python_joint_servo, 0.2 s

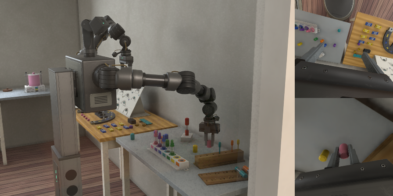R joints 86 22 -120 56 -61 14 -88, 637 -306 54, 0 -1 -100, 61 -79 1, 25. L joints 137 28 -93 137 -69 41 -154, 332 159 421, 0 0 -100, 0 100 0, 110. Torso joints 841. Base. Camera -492 -1811 734, 43 88 -21, 90 -44 -2
right.servo_j([1.510, 0.377, -2.103, 0.982, -1.067, 0.240, -1.542])
right.gripper.move(0.025)
left.servo_j([2.387, 0.490, -1.628, 2.394, -1.209, 0.721, -2.691])
left.gripper.move(0.110)
torso.move(0.841)
base.move(0.000, 0.000, 0.000)

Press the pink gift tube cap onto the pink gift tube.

right.servo_j([1.545, 0.454, -1.984, 1.274, -1.162, 0.101, -1.225])
right.gripper.move(0.000)
left.servo_j([2.387, 0.491, -1.629, 2.394, -1.211, 0.720, -2.694])
